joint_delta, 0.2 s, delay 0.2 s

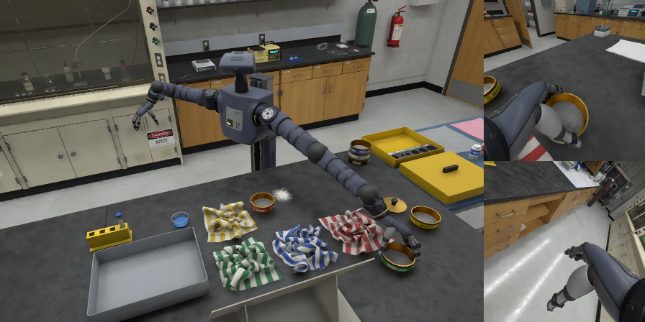R joints 82 84 -55 128 -106 92 -124, 439 -370 182, 0 0 -100, 96 -27 0, 96, tips 15 -12 123, 21 106 124, 4 106 125, -13 107 122, -28 104 102. L joints 45 74 -11 19 30 -45 81, 332 979 40, 50 31 -81, 52 -85 0, 96, tips 15 11 123, 22 -104 125, 4 -103 125, -13 -100 121, -28 -97 106. Torso joints 644. Base. Camera 1204 1127 899, -60 -60 -52, -68 73 -5

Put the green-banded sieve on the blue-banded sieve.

L516519501533495460495489t499460503i499521504m501516500r501506501l500500500 B500500500
